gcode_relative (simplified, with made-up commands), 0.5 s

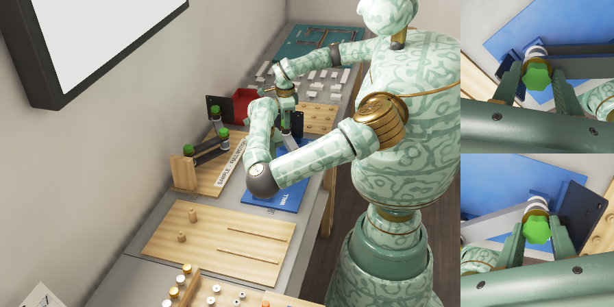R 429 -125 119, 0 -1 -100, 53 -85 1, 32. L 415 123 107, 0 0 -100, -71 -71 0, 41. Base. Camera -27 1202 1018, 38 -71 -59, -91 -41 -8

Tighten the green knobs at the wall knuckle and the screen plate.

T1 G91 G1 X0.9 Y0.3 Z-0.3 A0.0 B-0.2 C-59.3 S1.3
T2 G91 G1 X-0.3 Y-0.1 Z-0.5 A0.1 B-0.4 C59.1 S40.8
